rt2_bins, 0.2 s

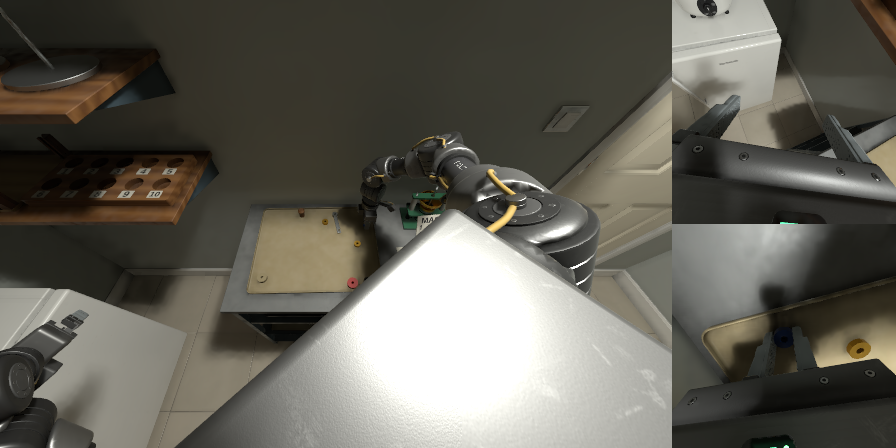R 457 -523 25, 0 0 -100, -75 66 0, 23. L 512 324 337, 69 21 -69, 29 -96 0, 110. Base. Head -41 54. Camera 106 -48 809, 45 -38 -81, -65 -76 0

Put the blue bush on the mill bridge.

0 128 128 131 128 128 128 224 128 128 128 128 128 128 0 128 128 128 128 128
